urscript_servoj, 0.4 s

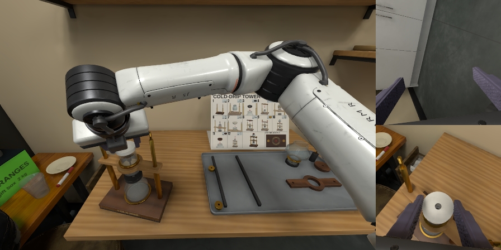R joints 115 15 -96 102 -106 85 90, 533 -7 1120, 63 -2 -78, -2 -100 0, 56. L joints -54 5 -25 46 104 -43 -83, -319 -28 602, -19 -84 -50, -20 54 -82, 128. Torso joints 386. Base. Head -24 30. Camera 152 -37 1381, 79 -36 -50, -41 -91 0
servoj([1.9988, 0.2555, -1.6753, 1.7857, -1.8490, 1.4773, 1.5754]) # right
rq_move(144) # right
servoj([-0.9443, 0.0788, -0.4390, 0.8003, 1.8191, -0.7580, -1.4544]) # left
rq_move(0) # left
set_torso([0.386])
set_base([0.000, 0.000, 0.0000])
set_head([-0.4249, 0.5200])

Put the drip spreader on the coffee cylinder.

servoj([1.9743, 0.2596, -1.6961, 1.8074, -1.8815, 1.4635, 1.6011]) # right
rq_move(164) # right
set_base([0.000, 0.000, -0.0003])
set_head([-0.4227, 0.5213])
